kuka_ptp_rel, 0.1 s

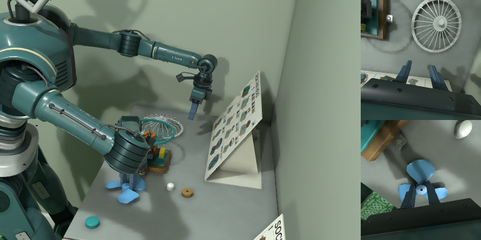R joints 70 31 -106 115 -117 75 -138, 325 -86 25, 0 0 -100, 74 -67 0, 27. L joints 75 24 -78 50 -103 95 6, 577 241 112, -16 6 -98, 33 94 0, 47. Torso joints 444. Base. Camera 274 -1269 882, 15 87 -46, 99 -13 8

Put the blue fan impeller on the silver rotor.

R: PTP_REL {A1 0.21, A2 0.06, A3 0.12, A4 0.24, A5 0.22, A6 0.19, A7 0.06}
R: GRIP(0.0)
